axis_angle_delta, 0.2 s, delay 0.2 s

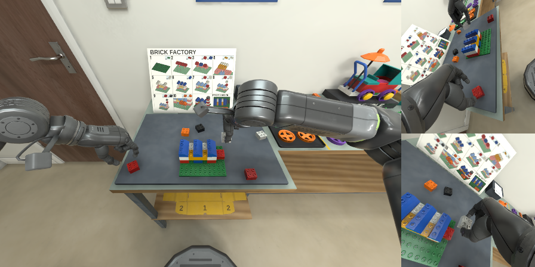R 501 -89 102, 1 0 -100, 100 -3 1, 15, tips 15 26 124, 15 67 125, 7 45 63, -10 42 56, -22 42 51. L 421 235 83, 1 -1 -100, -54 84 -1, 24, tips 15 -20 124, 15 -74 126, 6 -43 74, -10 -40 66, -22 -39 60. Base. Head 0 34. Camera 183 1 437, 70 0 -72, 0 -100 0

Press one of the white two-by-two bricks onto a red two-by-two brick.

right position: -2.9 2.1 -1.1; rotation: -0.03 0.27 0.96 2.1; gripper: 0.0; thumb: 0.1 1.3 -0.4; index: 0.2 -1.3 -0.4; middle: 0.0 0.0 0.0; ring: 0.0 0.2 -0.1; little: 0.1 -0.1 0.0
left position: 0.0 0.0 -0.8; rotation: 0.48 0.66 -0.57 0.8; gripper: 2.4; thumb: 0.0 0.0 0.0; index: 0.0 0.0 0.0; middle: 0.0 0.0 0.0; ring: 0.0 0.0 -0.1; little: 0.0 0.0 -0.1
base: 0.0 0.0 0.0
